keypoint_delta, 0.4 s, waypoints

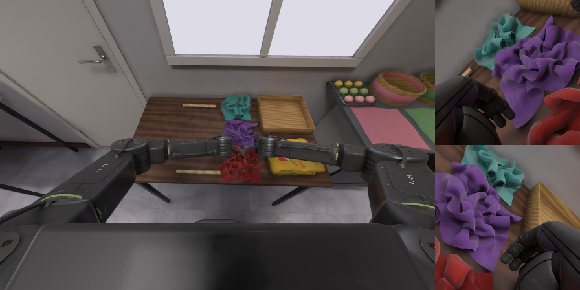R 192 625 377, 0 100 3, 18 -3 98, 39, tips 13 14 105, 17 65 105, 3 66 105, -10 66 102, -23 67 91. L 43 627 379, 0 100 4, -10 4 -99, 37, tips 12 -15 104, 18 -64 105, 3 -64 106, -11 -64 102, -23 -66 91. Base. Head 0 58. Camera 1458, 0 85 53, 100 0 0

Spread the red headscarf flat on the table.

R504510501516499503486499496t500500500i500499500m500498500r500499500l500499500 L503510504488500505511502491t500500500i500502500m500502500r500501500l500501500 B500500500 E500500
